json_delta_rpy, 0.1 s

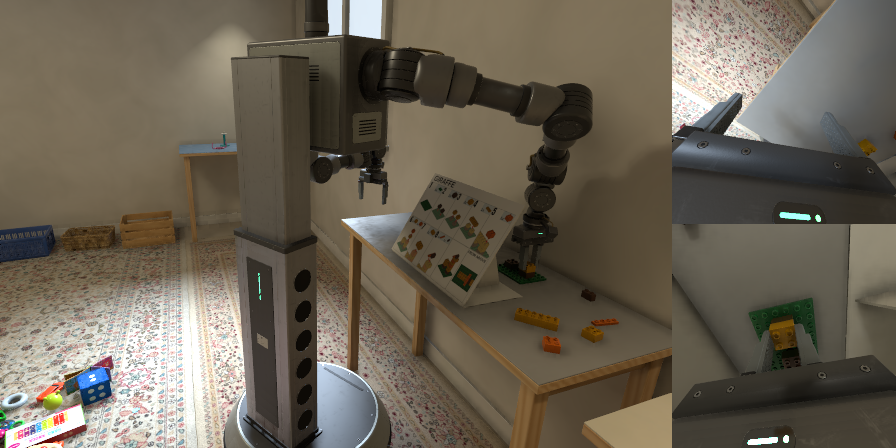R 434 -499 45, 0 0 -100, -86 51 0, 30. L 589 195 88, 0 0 -100, 0 -100 0, 110. Base. Camera -809 -823 551, 71 62 -32, 66 -75 1

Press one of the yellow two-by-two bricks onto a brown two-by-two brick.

{"right": {"position": {"x": -0.9, "y": 0.0, "z": 1.0}, "rotation": {"roll": -0.1, "pitch": -0.1, "yaw": -0.1}, "grip": 0.48}}
